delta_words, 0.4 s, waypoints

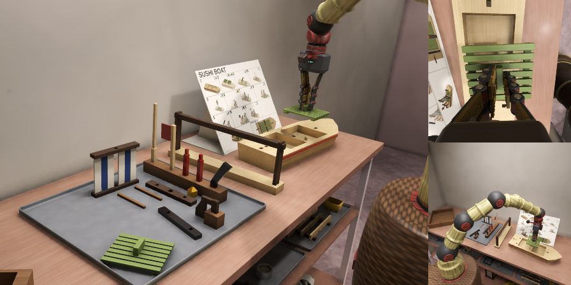R 353 381 1449, 0 100 -1, 78 -1 -63, 11. Camera 562, 3 35 94, 100 -8 0

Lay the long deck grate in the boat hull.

R right 21 down 51 away 60 tipaway 1 cw 4 close 11
